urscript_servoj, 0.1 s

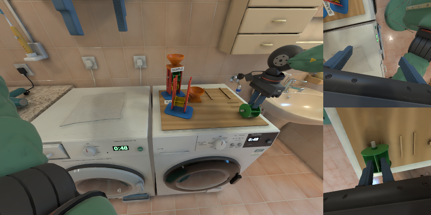R joints 130 48 -125 115 -69 75 -58, 694 -233 934, 3 1 -100, 91 41 3, 19. L joints 139 59 -80 130 -34 109 -6, 345 232 1241, 0 0 -100, -100 -1 0, 110. Torso joints 471. Head 21 37. Camera 140 31 1243, 74 28 -61, 36 -93 0
servoj([2.2604, 0.8350, -2.1829, 2.0024, -1.2100, 1.3120, -1.0097]) # right
rq_move(211) # right
servoj([2.4340, 1.0333, -1.3910, 2.2732, -0.5953, 1.9030, -0.0978]) # left
rq_move(0) # left
set_torso([0.471])
set_head([0.3655, 0.6536])

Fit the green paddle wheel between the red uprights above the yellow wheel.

servoj([2.2491, 0.8368, -2.1850, 2.0078, -1.2234, 1.3024, -1.0034]) # right
